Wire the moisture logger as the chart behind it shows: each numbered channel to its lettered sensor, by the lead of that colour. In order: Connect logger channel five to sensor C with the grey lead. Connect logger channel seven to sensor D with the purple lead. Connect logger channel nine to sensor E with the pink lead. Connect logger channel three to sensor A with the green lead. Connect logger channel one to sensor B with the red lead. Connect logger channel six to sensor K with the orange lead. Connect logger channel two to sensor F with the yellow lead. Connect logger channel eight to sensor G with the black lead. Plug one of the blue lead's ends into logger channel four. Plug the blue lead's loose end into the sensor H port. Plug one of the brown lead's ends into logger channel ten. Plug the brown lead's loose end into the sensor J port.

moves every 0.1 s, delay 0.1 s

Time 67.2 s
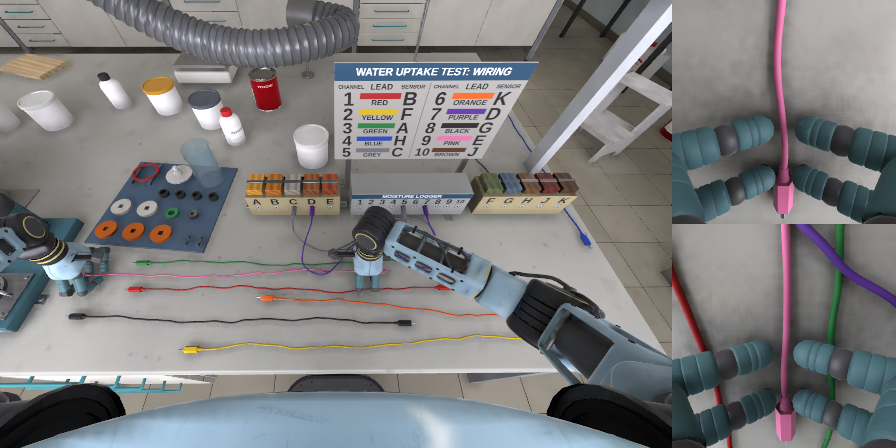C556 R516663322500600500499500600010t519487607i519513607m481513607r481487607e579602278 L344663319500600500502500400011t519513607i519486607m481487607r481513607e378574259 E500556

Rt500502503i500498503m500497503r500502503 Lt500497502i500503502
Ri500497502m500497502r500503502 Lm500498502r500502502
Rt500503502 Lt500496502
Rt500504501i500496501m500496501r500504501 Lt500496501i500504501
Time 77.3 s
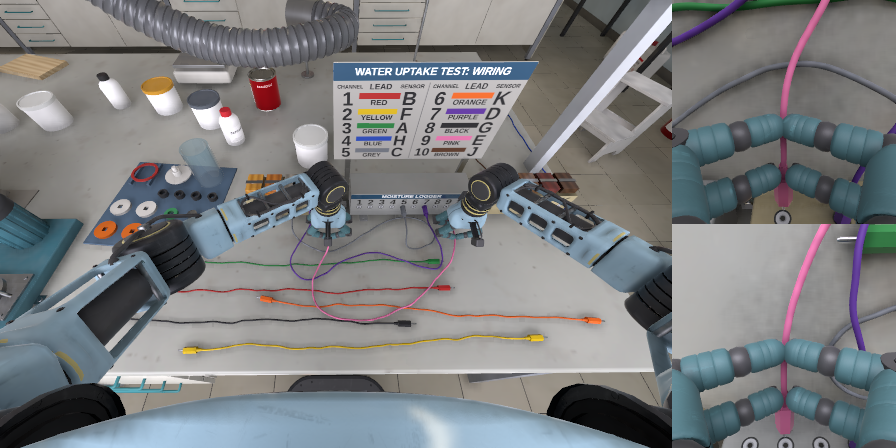C556 R576655348500600508400500499000t519494609i519507609m481509609r481492609e606581275 L493654348500600509400500500000t519505610i519493610m481490608r481509608e434588295 E500556

R499499507 L499498506
R498499507 L499498506500500500500
R499499507 L499499507
R499499507 L499499507
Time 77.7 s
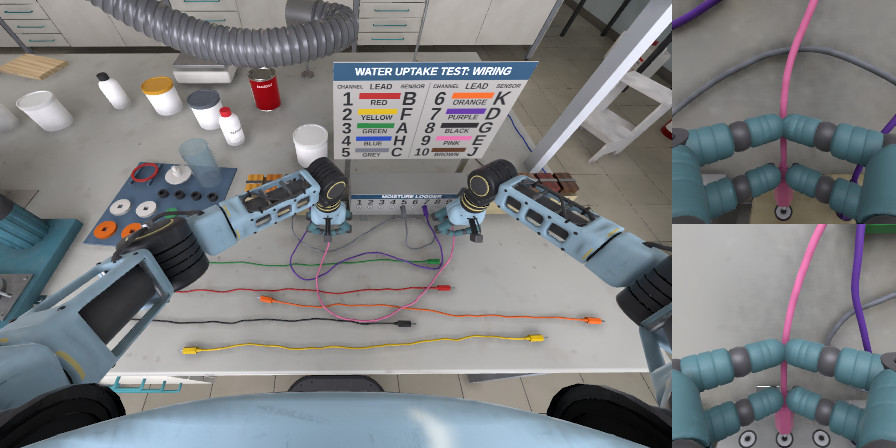C556 R576655351499600508400499499000t519494609i519507609m481509609r481492609e605581277 L493654351500600508400500500000t519505610i519493610m481490608r481509608e435587296 E500556

R499499507 L499500507
R499499506 L499499506
R498499507 L499500507t500496497i500506496m500503498r500497498
R499500509 L499500509t500495496i500507495
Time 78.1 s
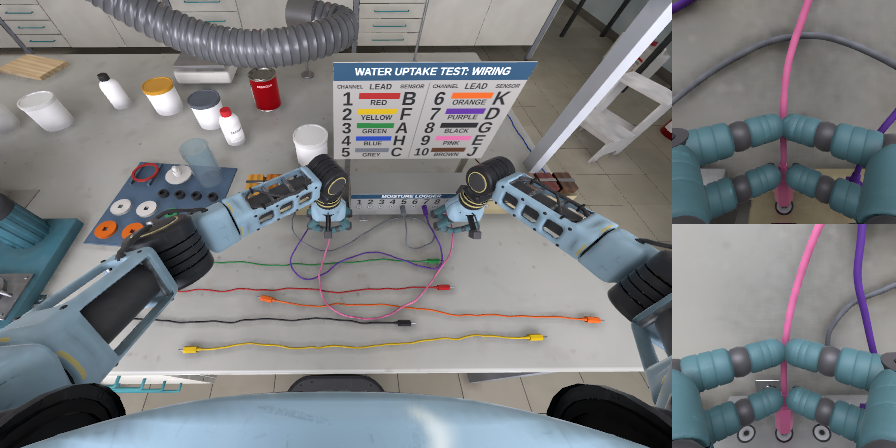C556 R576655353499600509400499499000t519494609i519507609m481509609r481492609e603581279 L493654353500600508400500500000t519505610i519493610m481490608r481509608e437586297 E500556

R499500510 L498500510i500508495m500504497r500496497
R499500510 L499500510t500494495i500509494m500505496r500495496
R499499511 L498500511i500509493m500506496r500494496
hold
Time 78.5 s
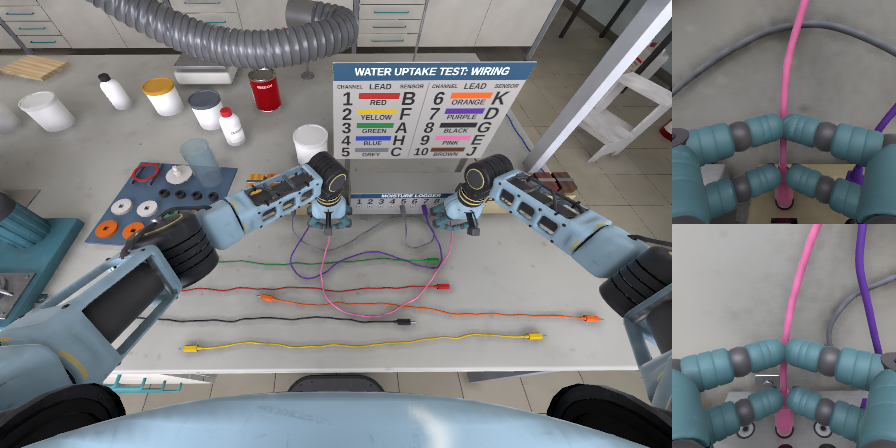C555 R576655356499600509400499499000t519494609i519507609m481509609r481492609e601582282 L493654356500600509400500500000t519505610i519493610m481491608r481509608e439586299 E500556

Li500509493
L499501508
hold
hold
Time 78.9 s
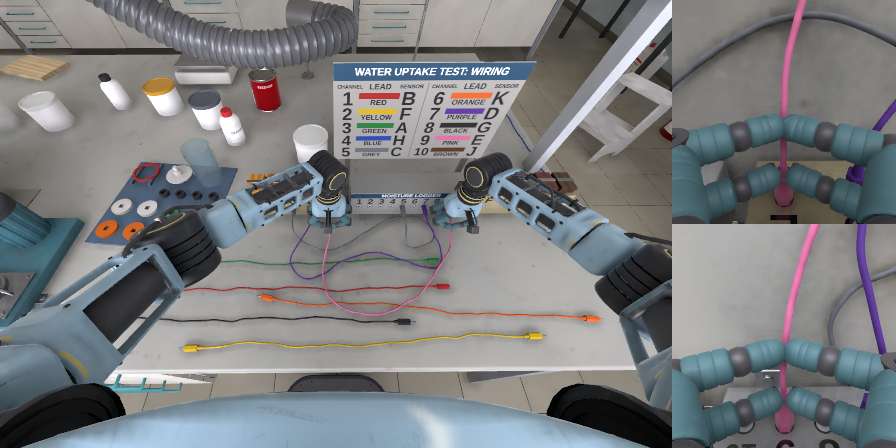C555 R576655357499600509400500499000t519494609i519507609m481509609r481492609e600582283 L493654357500600509400500500000t519505610i519493609m481491608r481509608e441585299 E500556

hold
hold
hold
hold
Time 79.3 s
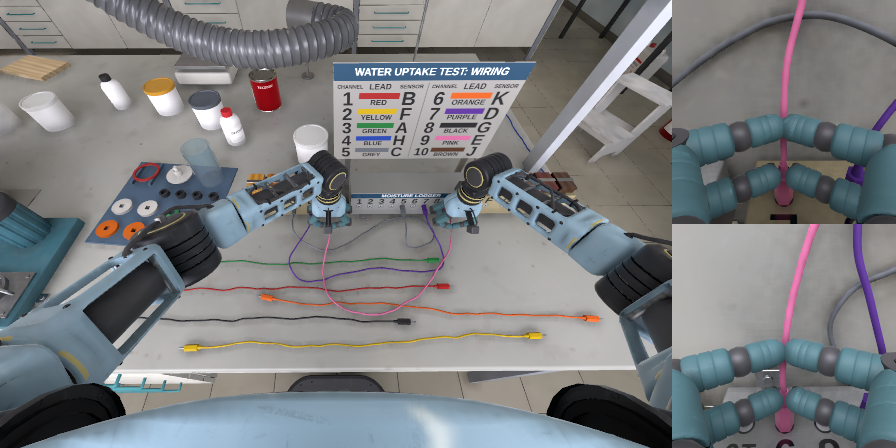C555 R576655357499600509400500499000t519494609i519507609m481509609r481492609e600582283 L493654357500600509400500500000t519505610i519493609m481491608r481509608e441585299 E500556

hold
hold
R499499502 L499500503499500500500
R499499499498500500500i500496498 L499500500498500500500
R499499498t500500499i500499498m500498498r500502498 L499499499t500497496i500505495m500503497r500497497
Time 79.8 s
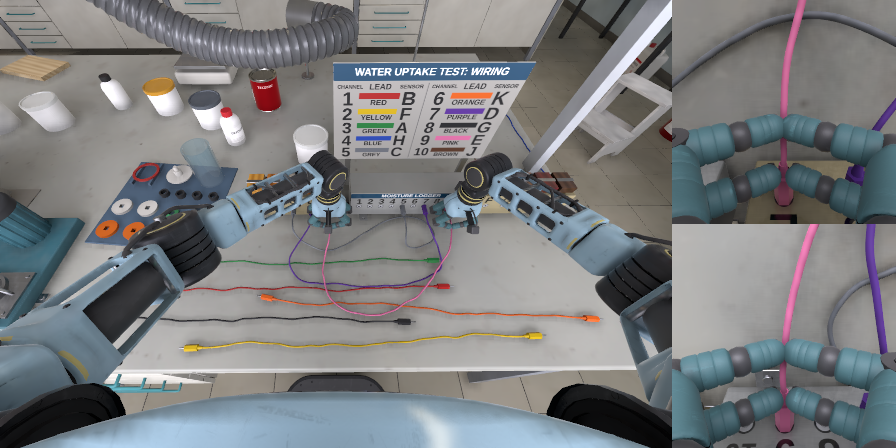C555 R576655357499600509400500499000t519494609i519507609m481509609r481492609e600582283 L493654357500600509400500500000t519505610i519493609m481491608r481509608e441585299 E500556

Rt500495500i500504500m500503500r500497500 Lt500504498i500498498m500498499r500502499
Rt500492500i500507500m500506500r500494500 Lt500509499i500493499m500495501r500506501
Rt500492500i500507500m500506500r500493500 Lt500510500i500491500m500494501
R499499499 Lt500508501i500492501m500494502r500506502
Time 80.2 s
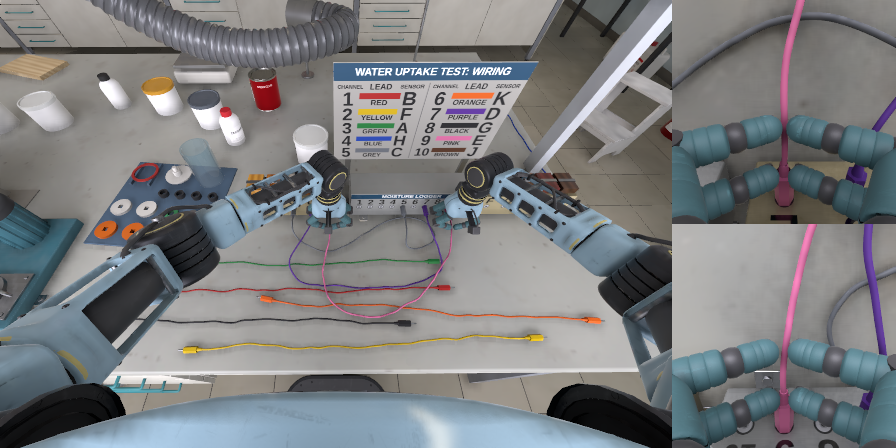C556 R576654355499600508400499499007t519488609i519511609m481512609r481488609e601582281 L493654355500600508400500500005t519511608i519490608m481488608r481512608e440585297 E500556

Rt500498500 Lt500503500i500496500m500497501r500503501
Rr500499500 Li500499501m500499501
R499497497 L498498497t500499500
R499492496 L498492496i500501500r500499500
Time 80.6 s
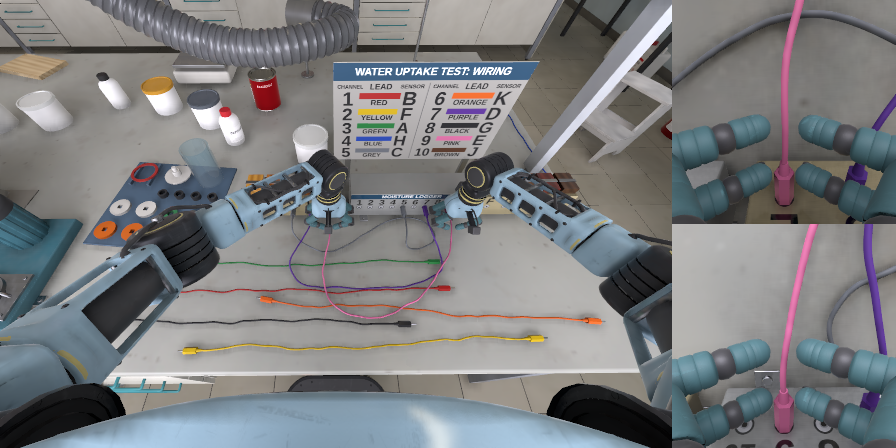C556 R576654355499600507400499499014t519485609i519515609m481515609r481484609e601581280 L493654355500600507400500500015t519516609i519484609m481484609r481516609e440585297 E500556

R499485494 L499484492499500500500
R499478486499500500500 L498475483
R498474478498501500500 L495471474498498500500t500506500i500494500m500494500r500506500e475497500
R496474471498505500500e518487487 L483473469498493500500t500507500i500493500m500493500r500508500
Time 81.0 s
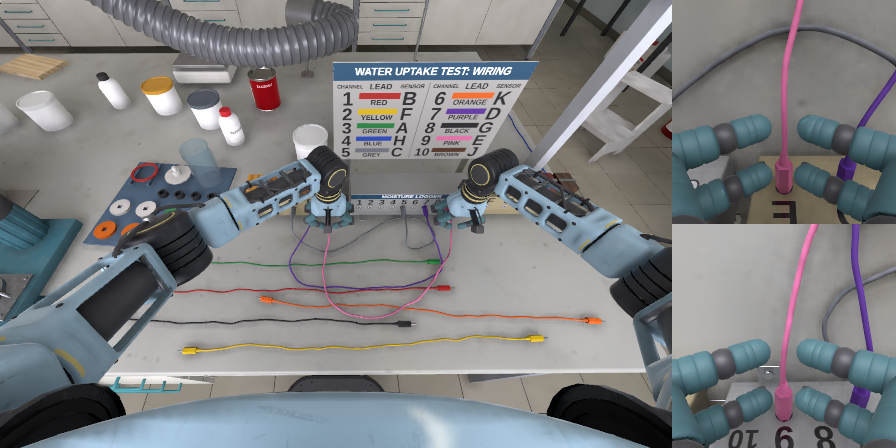C556 R576650352499600507400499499014t519485609i519515609m481515609r481484609e603580279 L493649352500600507400500500014t519515609i519485609m481484609r481515609e437585297 E500556

R493477468498510500500t500494500i500507500m500507500r500494500 L470478470498487500500i500493500
R490485473498515500500t500493500r500493500 L458486476498482500500
R488494480497519500500m500507500 L451494482497478500500
R487500486497521500500 L448499487497477500500
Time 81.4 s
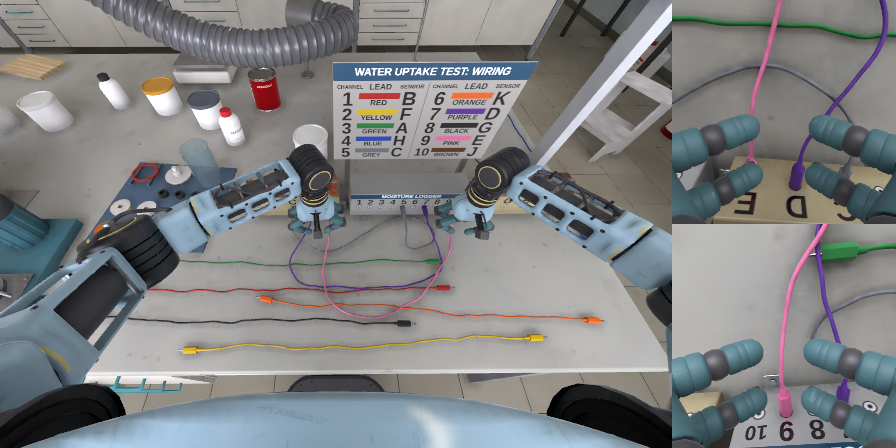C556 R574643344500600506401500510025t519479609i519520609m481520609r481480609e609576274 L484642344499600506401500486028t519522609i519478609m481478609r481522609e424585295 E500556

R486503490498521501500 L447501489497476500500
R486503490498521501500 L447501490497476500500
R486503490498521501500 L447500489498476500500
R486503490498521501500 L446500490498476500500
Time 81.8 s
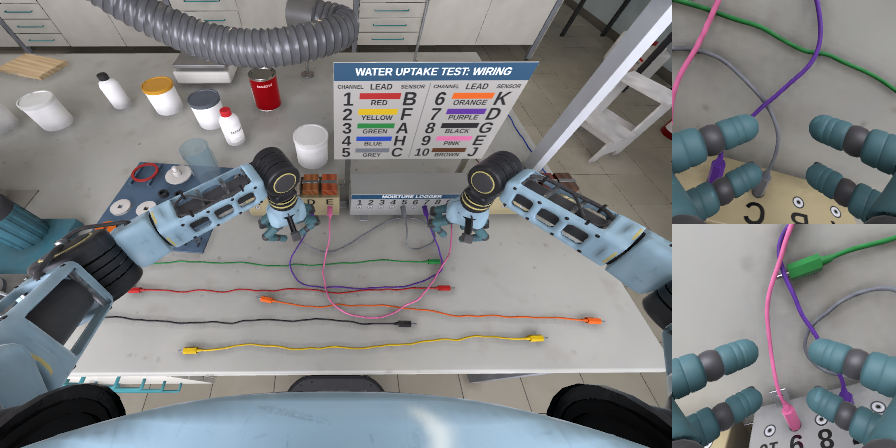C556 R570644340501600503406500533028t519478609i519522609m481523609r481478609e609578274 L468642340499600503408500461028t519522609i519477609m481478609r481523609e412587289 E500556

R486504491498521501500 L446500490498477499500
R487504491499521501500 L446501491498477499500
R487504491499522501500 L447501492498477499500
R488504491499522501500 L447501492499476500500
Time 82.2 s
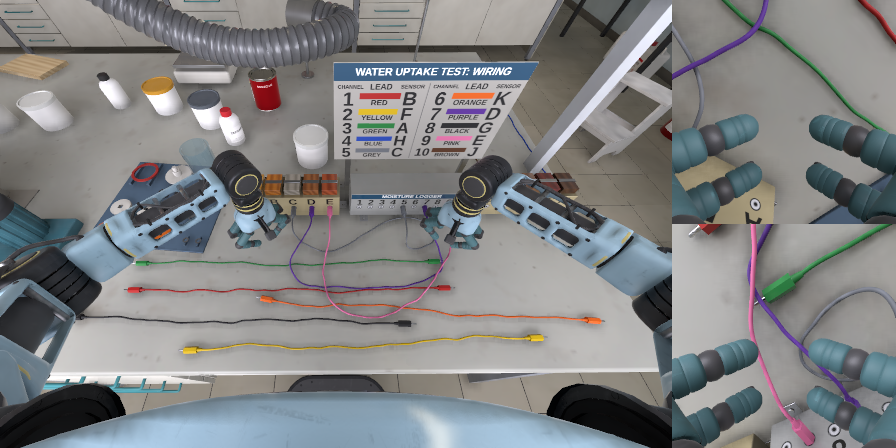C556 R566646338500600501416500554028t519478609i519522609m481523609r481477609e608580274 L451643337500600501421500438028t519522609i519477609m481478609r481523609e400586282 E500556

R488503491499521500500 L447500492499476500500
R488504492500521500500 L447500492500476500500
R488504492500521500500 L447501491500477500500e474485478
R488504492500521500500 L446501492500477501500
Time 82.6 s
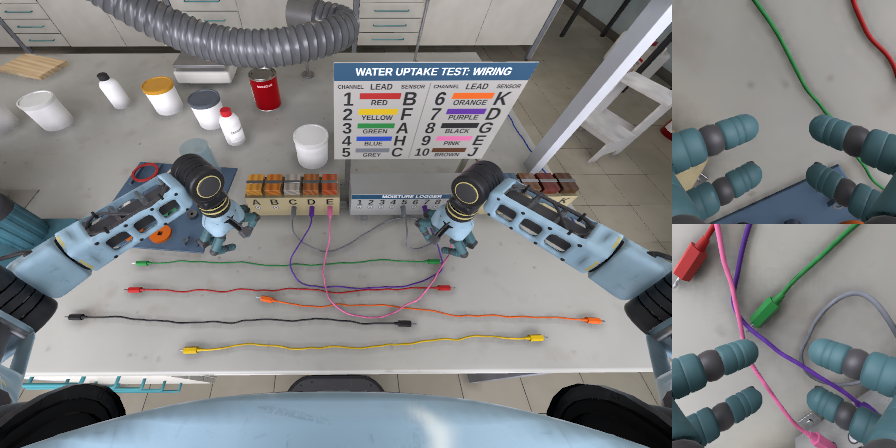C556 R562647335500600500431500573028t519478609i519522609m481523609r481477609e607582274 L434643335500600500440500420028t519522609i519477609m481478609r481523609e391583274 E500556

R488504492500521500500 L446500492500477501500
R489504492500521500500 L446500493500476501500
R489504492500521500500 L446501492500476500500
R489504493500521501500 L446500493500476500500
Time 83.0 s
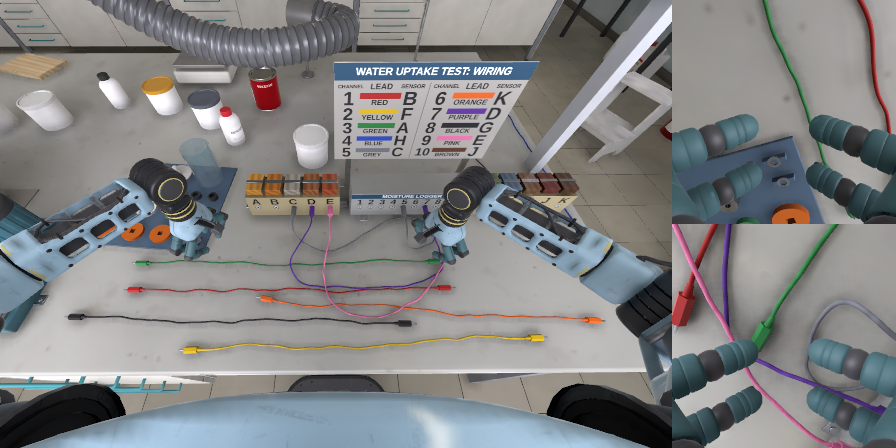C556 R558648333500600500453500588028t519478609i519522609m481523609r481477609e605584273 L415643333500600500466500406028t519522609i519477609m481478609r481523609e382577264 E500556

R490504493500522500500e496504501 L445501492500477500500
R490504493500522500500 L444502492500478501500
R490504493500521500500 L442505492500479501500
R490504493500520500500 L443512491500484501500
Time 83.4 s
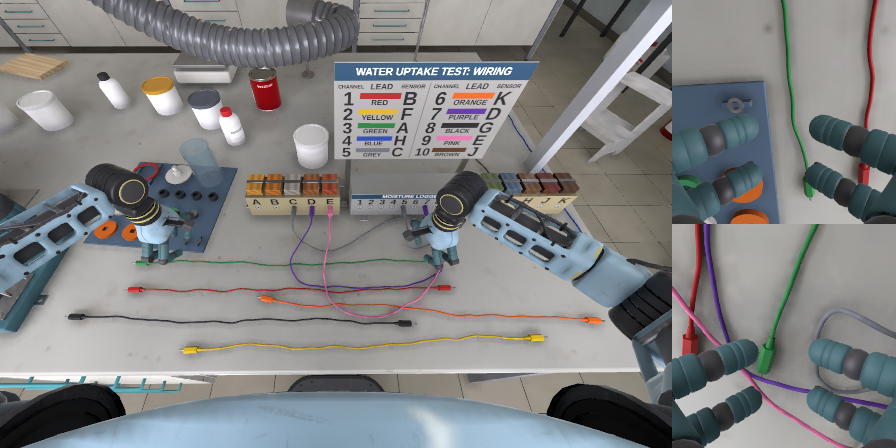C556 R554650331500600500475500597028t519478609i519522609m481523609r481477609e604586273 L397644331500600500491500400028t519522609i519477609m481478609r481523609e377572258 E500556

R492503494501518500500 L447517491500489500500
R494503495501515500500 L457518492
R496502495500511501500 L468516493
L481510495
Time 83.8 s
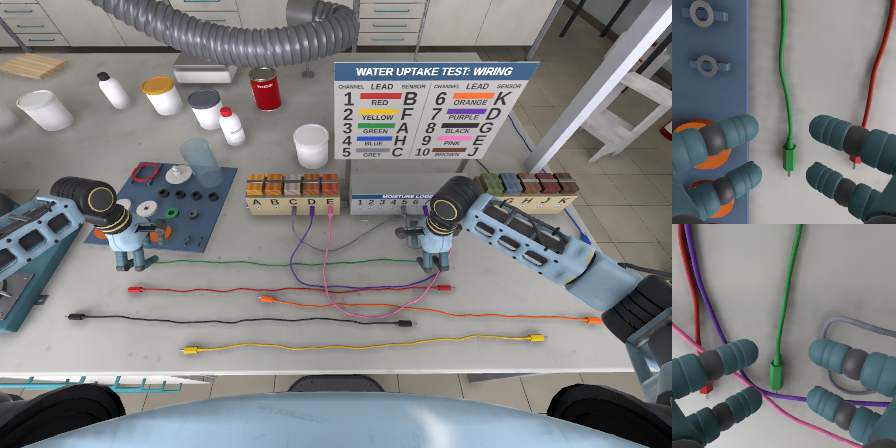C556 R552651330500600500492500600028t519478609i519522609m481523609r481477609e604588273 L383649328501600499500499400028t519522609i519477609m481478609r481523609e376570256 E500556

hold
R500500499500501500500
hold
hold
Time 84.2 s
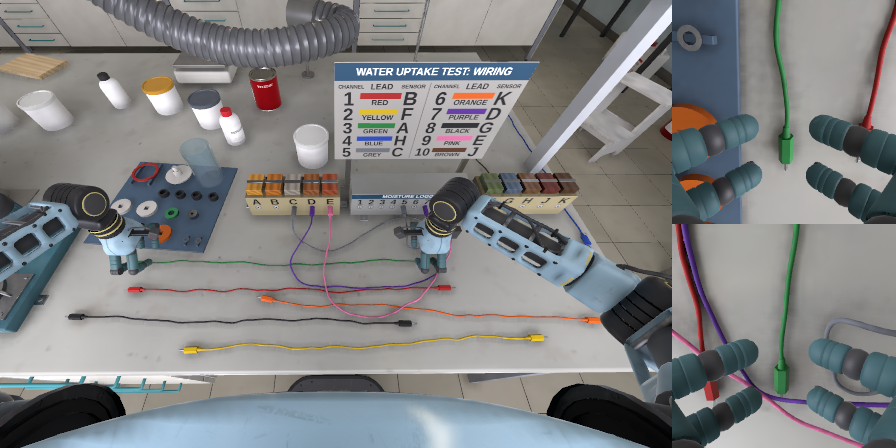C556 R552651329500600500496500600028t519478609i519522609m481523609r481477609e603588273 L379651328500600499500499400028t519522609i519477609m481478609r481523609e376571256 E500556

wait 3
R502500499 L502499499
R503500499 L503499499
hold
hold
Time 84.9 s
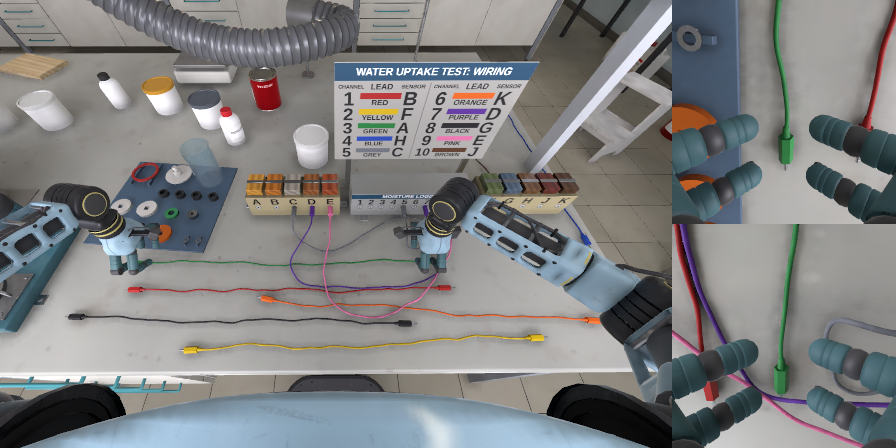C556 R552651329500600500496500600028t519478609i519522609m481523609r481477609e603588273 L380651328500600500500500400028t519522609i519477609m481478609r481523609e376571256 E500556

L501499499
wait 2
R501507498501501500500t500505500i500495500m500495500r500505500 L501506498t500495500i500505500m500505500r500495500
R501515497501502500500 L502514498501499501500
R502522497 L503522497t500495500i500505500m500505500r500495500
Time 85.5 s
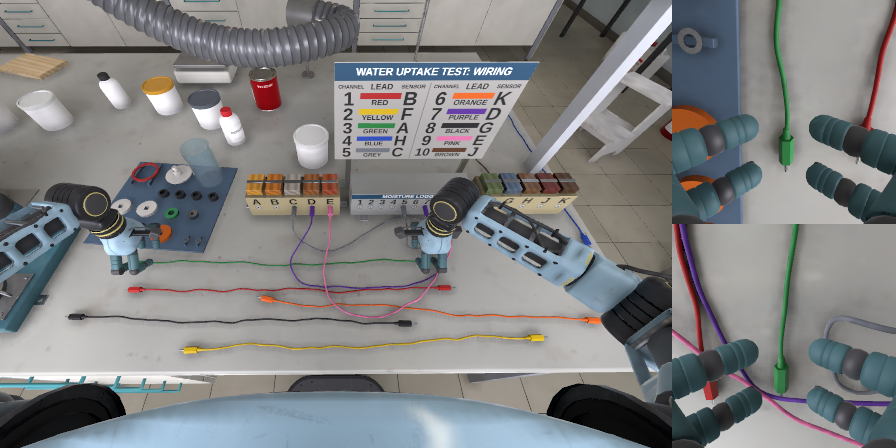C556 R552652329500600500496500600024t519480609i519520609m481521609r481479609e603589272 L380652328500600500500500400025t519520609i519479609m481479609r481521609e376571256 E500556

R502525497500502500500t500504500i500496500m500495500r500505500 L503525498t500496500i500505500m500505500r500495500
R501523498t500501499i500498499m500498499r500502499 L503523498t500498499i500502499m500503499r500498499
R501520499t500503499i500495498m500495498r500504498 L501520498t500498500i500502500m500502500r500497500
R501516499t500501500i500499500m500499500r500501500 L501516498t500498499i500503498m500503498r500497498
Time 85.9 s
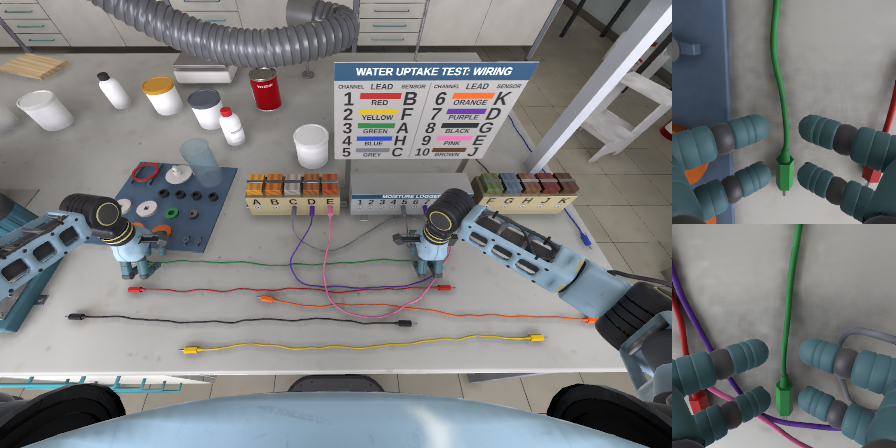C556 R552660329500600500498500600016t519484608i519516609m481516608r481484608e602591271 L381660327499600500501500400015t519516609i519484609m481484609r481516609e378575257 E500556

R501512499t500502499i500496498m500496498r500504498 L500512499t500500501i500500501m500501500r500500501
Rt500500501i500499500m500499500r500501500 L501507499i500501500r500500501
R500503499i500501501m500500501r500500501 Lt500501501m500499501
Rt500499502i500502502r500498502 Li500500501
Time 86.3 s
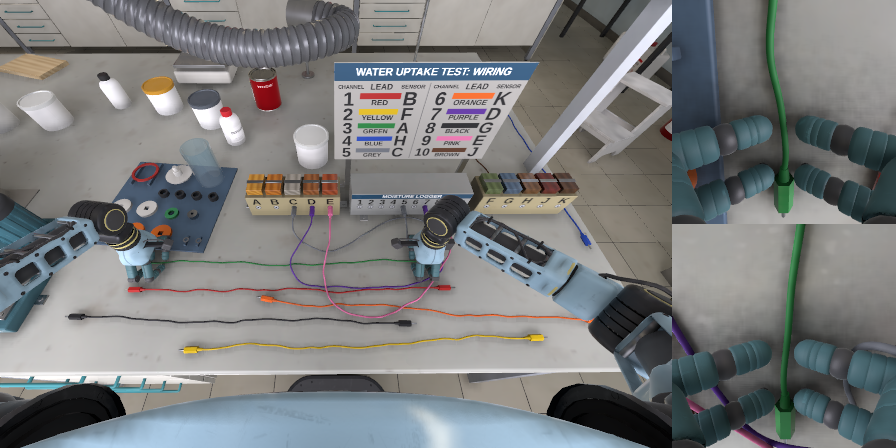C556 R552663329500600500498500600011t519486607i519513607m481514607r481486607e601592272 L380663328499600500501500400012t519514608i519485608m481486608r481515608e379576258 E500556

Rt500503502i500497502m500497502r500503502 Lt500496501i500504501m500504501r500496501
hold
Rt500504501i500496501m500496501 Li500504501m500504501r500496501
Rt500504501i500496501m500496501r500504501 Lt500496501i500504501m500504501r500496501
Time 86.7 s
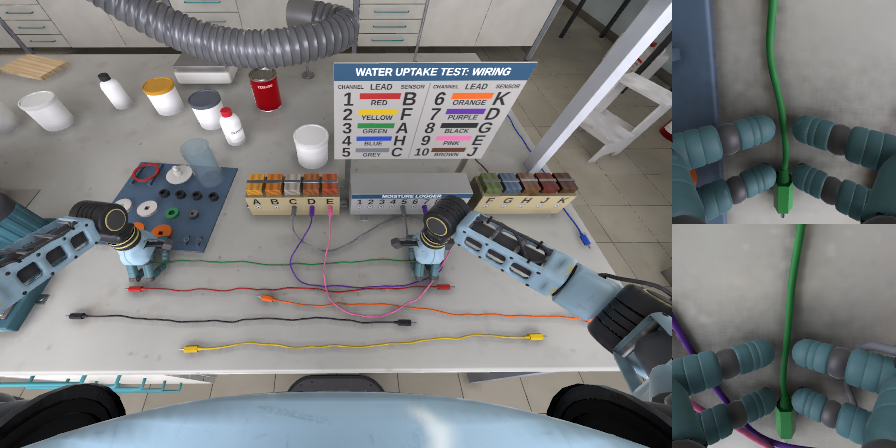C555 R552663329500600500498500600006t519489608i519511608m481511608r481489608e600592272 L381663328499600501501501400005t519510608i519489608m481489608r481511608e379577258 E500556

Rt500504501i500496501m500496501r500504501 Lt500496501i500504501m500502501r500501501
Rt500504501i500496501m500501501r500499501 Lt500496501i500504501m500499501
Rt500504501i500496501 Lt500496501i500504501
Rt500505500i500495500 Lt500501501i500502501
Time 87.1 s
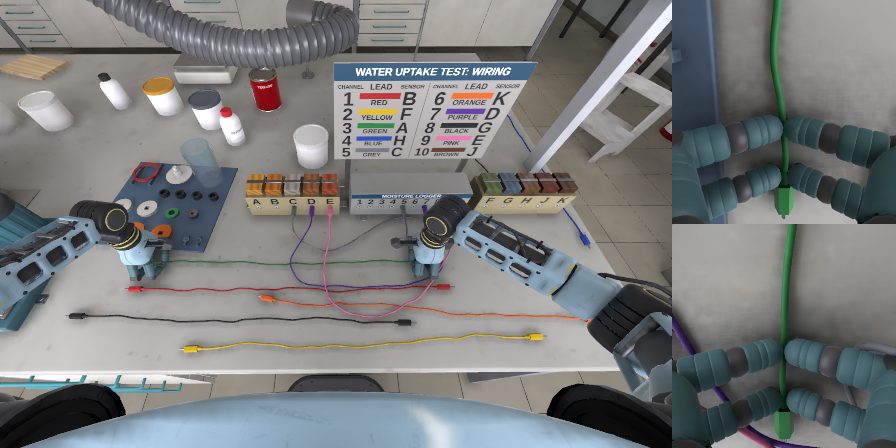C555 R552663330500600501498499600000t519493609i519508609m481510609r481490609e600592272 L381663328499600501501501400000t519507608i519492608m481490608r481511608e379577258 E500556

Rt500501499i500498499m500498499r500502499 Lt500499499i500502499m500503499r500497499
Rt500502498i500495497m500494497r500506497 Lt500497497i500505496m500507496r500494496
Rt500504496i500492494m500491495r500509495 Lt500495497i500507495m500509495r500491495
Rm500491495 Lr500493496
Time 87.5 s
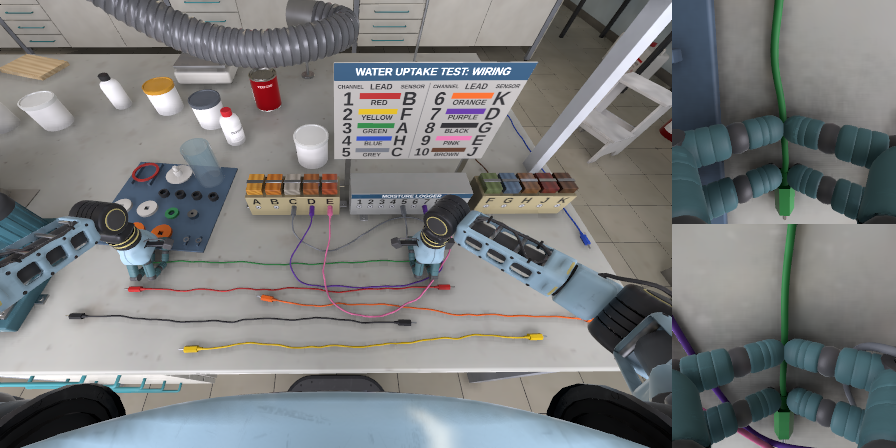C555 R552663329499600500498500600000t519493608i519507608m481509608r481491608e601592272 L381663328500600501501501400000t519507608i519492608m481492608r481510607e379577258 E500556

R501503499
R501502499 L500502499
R501501499 L500500499
R501499499 L500499499
R500497499 L500496499
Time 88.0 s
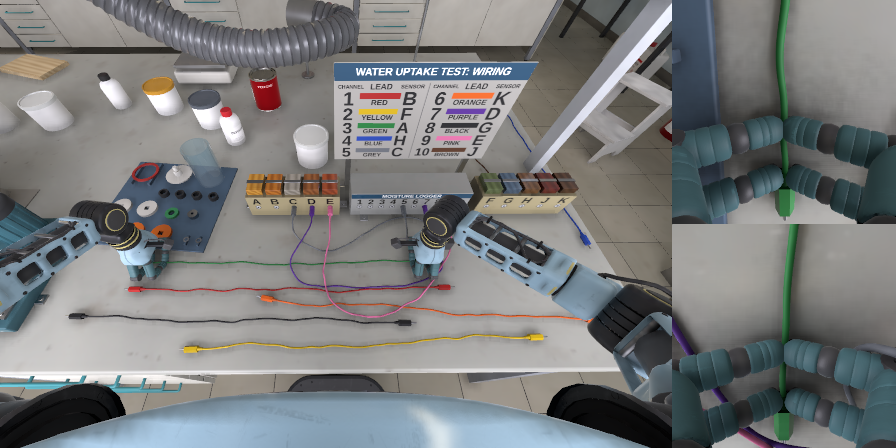C556 R552663329500600500498500600000t519494608i519507608m481508608r481491608e601592272 L381663328500600500501500400000t519506608i519493607m481492608r481509607e379577258 E500556

R494494499 L500491499
R487491499t500504498i500494496m500494496 L501486499t500497498i500506497m500505497r500494497
R480487498t500502499i500496498m500497498r500504498 L504480498t500498499i500504498m500503498r500497498
R477484498i500497498r500503498 L506476498i500503499m500502499r500497499
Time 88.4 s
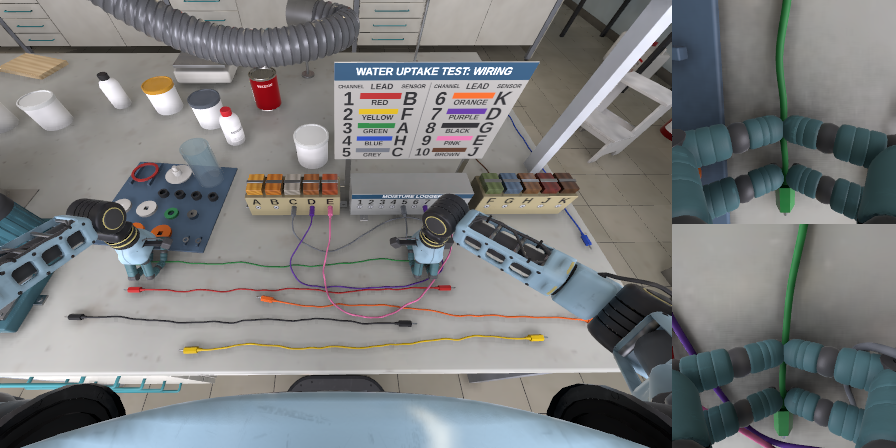C556 R550661329500600500498500600000t519493608i519507608m481508608r481491608e600592272 L381660327499600500501500400000t519506608i519493608m481492608r481509608e378575256 E500556

R477477498i500497498m500497498 L508474499t500498499
R479472499 L509474499m500503498
R483471499 L508477499i500504498m500504498
R487475499 L507482499
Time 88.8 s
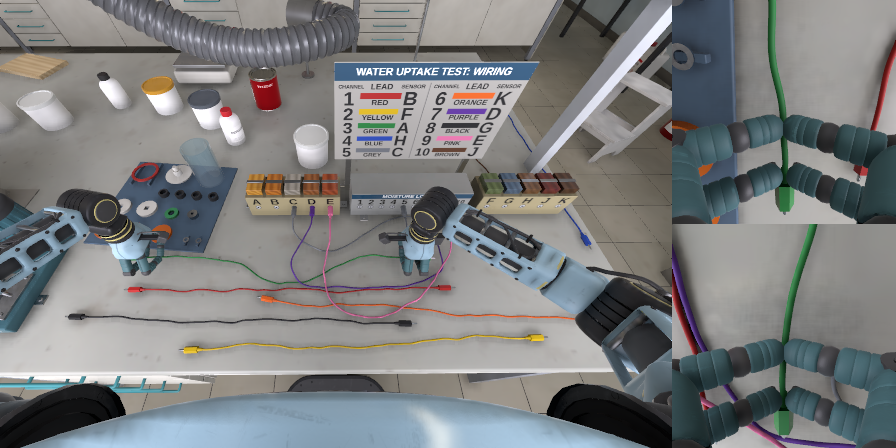C556 R544655329500600500498500600000t519493609i519507609m481508609r481491609e598592275 L383654327499600501501501400000t519506609i519492609m481491609r481510609e377572255 E500556

R493484499 L504488499
R497491499
hold
hold
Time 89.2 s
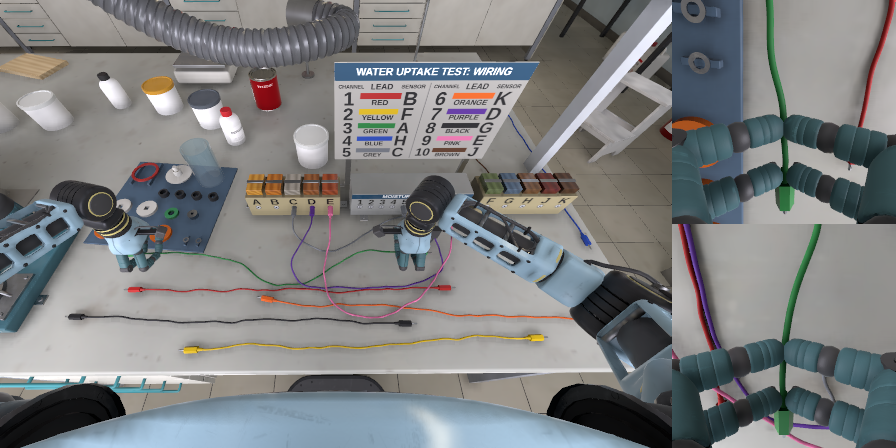C556 R540649329500600500498500600000t519493609i519507609m481508609r481491609e597592276 L384649327499600500501500400000t519506609i519492609m481492609r481510609e376570255 E500556

hold
R499500500500497500500 L505498499500503500500
R498500500500493499500 L510497499500506501500
R497499501500488498500 L517496499500511501500
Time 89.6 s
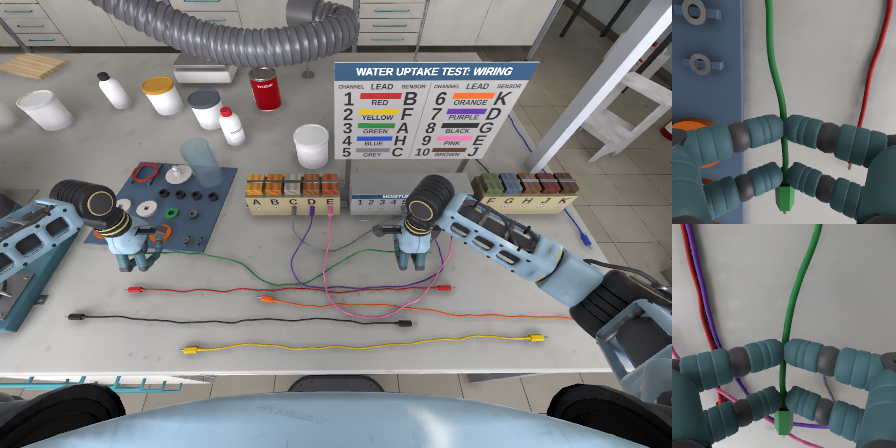C556 R540649329500600500497500600000t519493609i519507609m481508609r481491609e597592277 L385649327499600500500500400000t519506609i519492609m481492609r481510609e376570255 E500556

R496498502500484498500 L523495499500515502500
R495498503501481498500 L527494499500519501500
R495498502501480499500 L529493499500521501500
R496499502501480499500 L529493498500521501500
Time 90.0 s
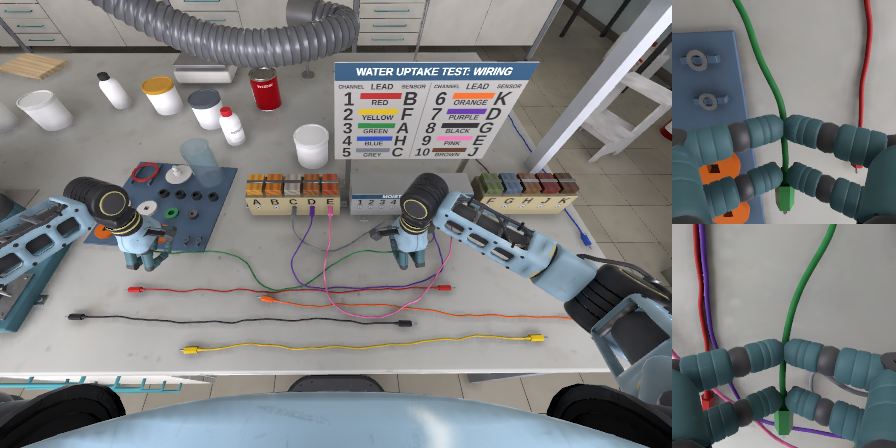C556 R538649329502600501480500598000t519493609i519507609m481508609r481491609e595591278 L392647328498600501483500401000t519506609i519492609m481492609r481510609e376570255 E500556

R496498503500480499500 L530493499501521502500
R495498503500479498500e496494509 L530494499501522502500
R495498503501479498500e496494509 L530495500501522501500
R495498503501479498500 L529497501500522501500
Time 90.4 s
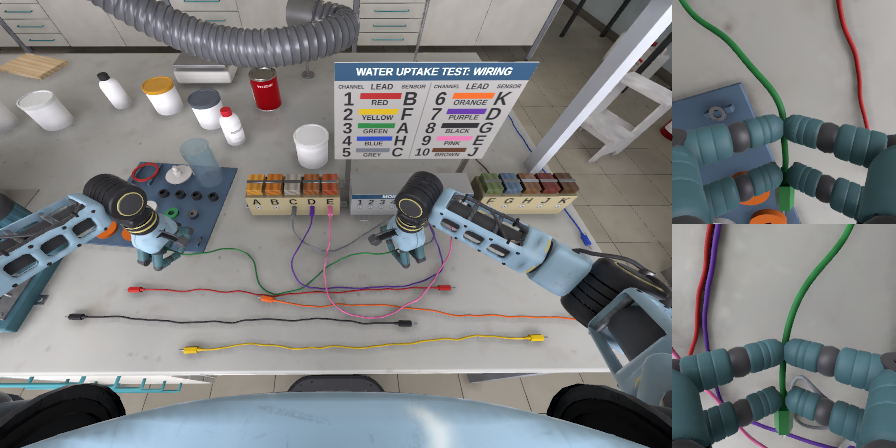C556 R537648331504600502458500591000t519493609i519507609m481508609r481491609e594590281 L401645328496600502460500408000t519506609i519492609m481492609r481510609e377571256 E500556

R496498503501480499500 L529498502500522501500
R496498503501480499500 L529499502501522501500
R496498503501480499500 L529499503501522501500
R496499503501480499500 L528500503501521501500e507507512
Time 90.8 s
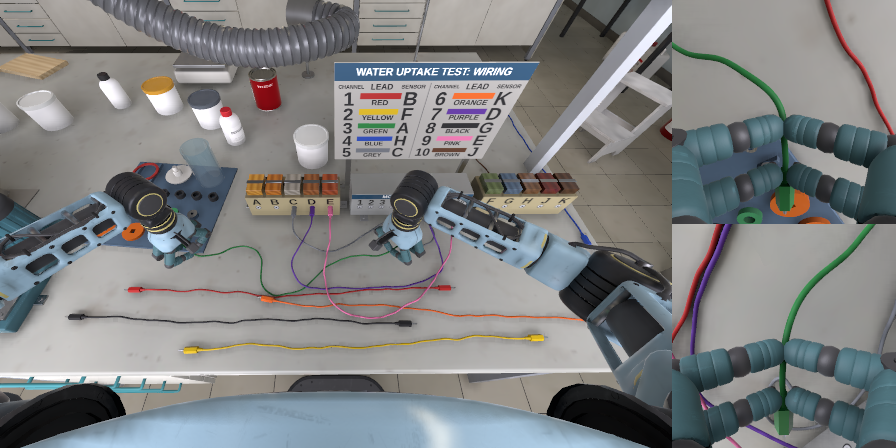C556 R535648332504600504439500579000t519493609i519507609m481508609r481491609e593588283 L410645328496600504439500421000t519506609i519492609m481492609r481510609e378574259 E500556

R496498503501479499500 L529501503501521501500
R497498504501479499500 L528501504502521501500
R497498504502479499500 L528501504502522501500
R497498504501480499500r500504498 L528501504501522501500
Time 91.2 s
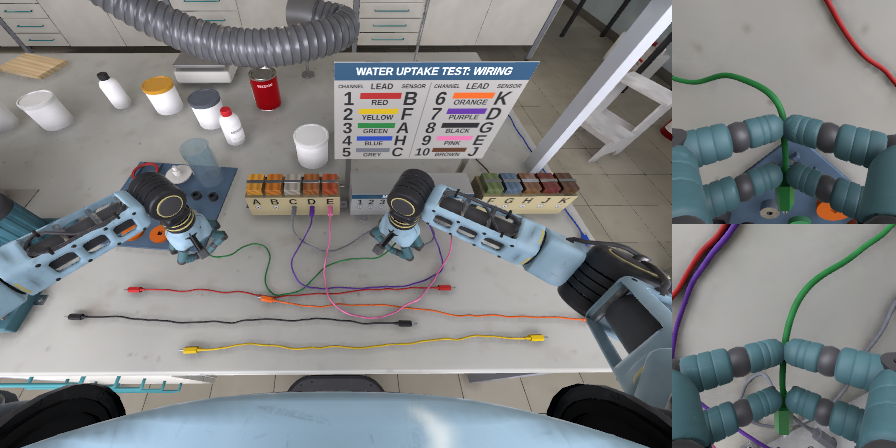C556 R534647333505600506422500563000t519493609i519507609m481508609r481491609e593587284 L419645330495600506422500437000t519506609i519492609m481492609r481510609e381576262 E500556

R496498504501480499500t500503498i500495497m500496497r500505497 L528500504501522500500
R496498504500480500500t500502499i500497498m500497498r500504498 L528500504500522500500
R496498504500480500500 L528500505501521500500
R497498505500479500500i500496498m500496498 L528501505500522500500
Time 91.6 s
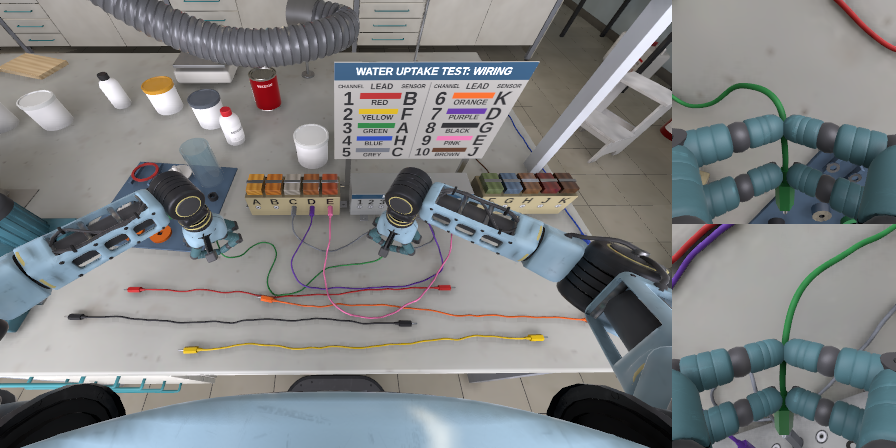C556 R532647335504600508410500544000t519493609i519507609m481509609r481491609e592586285 L427646332497600508409500458000t519506609i519492609m481492609r481510609e384579266 E500556

R497498505501479500500t500503498i500495497m500495497r500505497 L528501505500521500500
R497498505500480500500t500502499i500497498m500497498r500504498 L527500505500521500500
R497498505500480500500 L526501506501521500500
R497499506500481500500i500497498 L524505511501519500500
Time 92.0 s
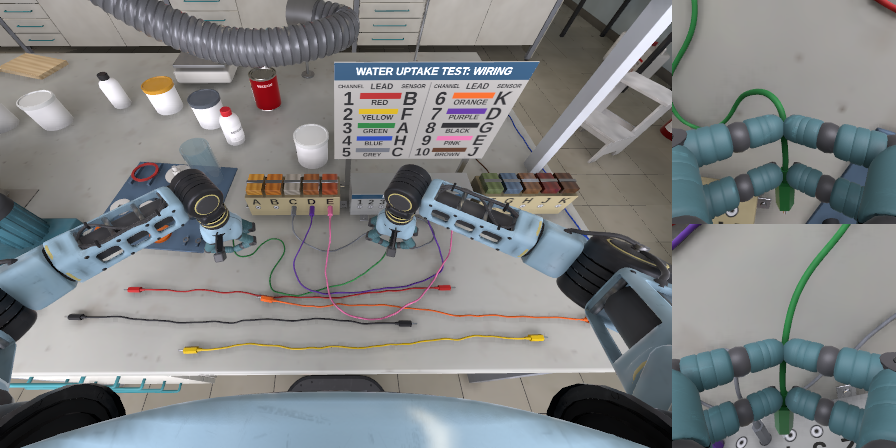C556 R531646337502600508402500519000t519493609i519507609m481509609r481491609e591585287 L437646334498600508401500483000t519506609i519492609m481492609r481510609e388582271 E500556

R497503509500482500500m500496498 L521509517501517499500
R498511515500486500500 L515515523500512499500
R499519521500490500500 L509518526t500497498i500504497m500504497r500496497
R499522522t500503498i500496497m500496497r500504497 L504518525i500505497m500505497r500495497
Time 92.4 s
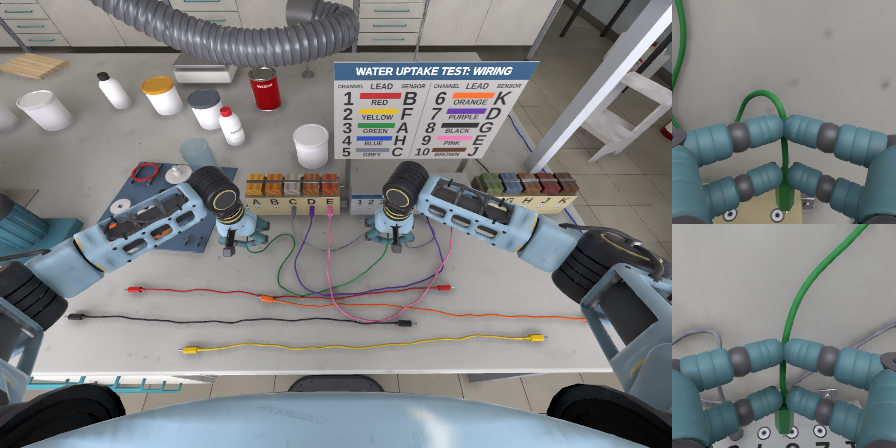C556 R530648341500600508400500503000t519493609i519507609m481509609r481491609e590584288 L442649340500600508400501498000t519506609i519492609m481492609r481510609e393584276 E500556

R500521519501497500500i500495497m500495497r500505497 L501515521t500496497i500506496m500506496r500494496
R500514512t500504497i500494496m500494496r500506496 L500509514r500493496
Rm500493495r500507495 L500504506t500495497i500507495m500507495r500493495
Rm500494496r500506496 L500501501t500496497i500506496m500506496r500495496
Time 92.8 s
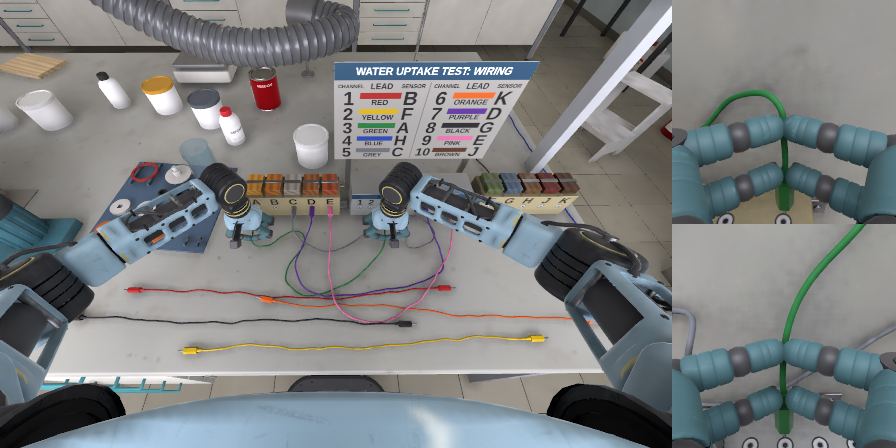C556 R530654346500600508400500500000t519493609i519507609m481508609r481491609e585586290 L443654346501600508400501500000t519506609i519493609m481492609r481509609e398586279 E500556

R501500499t500503498i500496497m500496497r500504497 Lt500497499i500504498m500504498r500497498
Rt500502499i500497498 Li500503498m500503498
hold
Li500504497
